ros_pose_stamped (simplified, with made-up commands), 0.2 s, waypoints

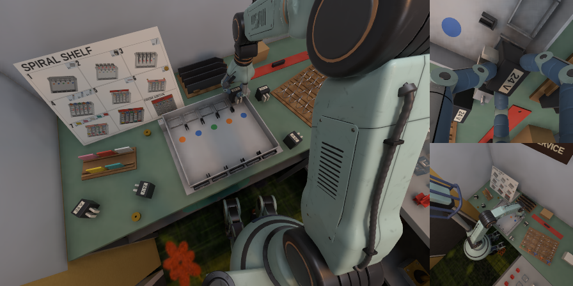R 507 73 74, 3 0 -100, 95 32 3, 36, tips 0 -14 145, 28 16 146, -27 16 146. Base. Camera 40 205 602, 42 -4 -91, -9 -100 0
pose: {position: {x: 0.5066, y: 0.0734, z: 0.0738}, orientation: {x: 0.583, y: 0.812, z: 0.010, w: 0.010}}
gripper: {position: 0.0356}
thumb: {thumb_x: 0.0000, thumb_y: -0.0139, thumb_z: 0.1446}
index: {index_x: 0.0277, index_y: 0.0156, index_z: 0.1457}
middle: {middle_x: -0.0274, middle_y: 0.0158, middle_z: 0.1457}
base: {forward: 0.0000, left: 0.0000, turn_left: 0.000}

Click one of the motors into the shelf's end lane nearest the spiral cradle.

pose: {position: {x: 0.5060, y: 0.0735, z: 0.0618}, orientation: {x: 0.583, y: 0.812, z: 0.010, w: 0.010}}
gripper: {position: 0.0208}
thumb: {thumb_x: 0.0000, thumb_y: 0.0084, thumb_z: 0.1311}
index: {index_x: -0.0086, index_y: -0.0023, index_z: 0.1242}
middle: {middle_x: 0.0096, middle_y: -0.0015, middle_z: 0.1237}
